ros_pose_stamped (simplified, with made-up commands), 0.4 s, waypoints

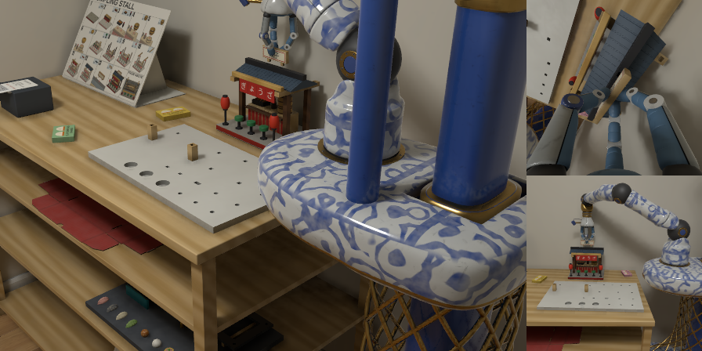R 548 -271 227, 0 3 -100, -2 -100 -3, 10, tips 0 -15 147, 10 7 145, -10 6 145. Base. Camera -598 903 647, 64 -64 -43, -70 -72 1
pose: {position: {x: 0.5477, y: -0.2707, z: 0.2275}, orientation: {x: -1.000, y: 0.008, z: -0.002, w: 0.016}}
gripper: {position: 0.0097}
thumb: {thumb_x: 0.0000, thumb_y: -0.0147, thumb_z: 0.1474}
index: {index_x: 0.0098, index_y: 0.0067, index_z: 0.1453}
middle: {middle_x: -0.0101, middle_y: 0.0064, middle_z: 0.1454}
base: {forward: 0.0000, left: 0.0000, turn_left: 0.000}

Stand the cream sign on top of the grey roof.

pose: {position: {x: 0.5483, y: -0.2687, z: 0.2267}, orientation: {x: -1.000, y: 0.006, z: -0.001, w: 0.031}}
gripper: {position: 0.0001}
thumb: {thumb_x: 0.0000, thumb_y: -0.0057, thumb_z: 0.1433}
index: {index_x: 0.0095, index_y: 0.0003, index_z: 0.1435}
middle: {middle_x: -0.0096, middle_y: 0.0003, middle_z: 0.1435}
base: {forward: 0.0001, left: 0.0000, turn_left: 0.000}
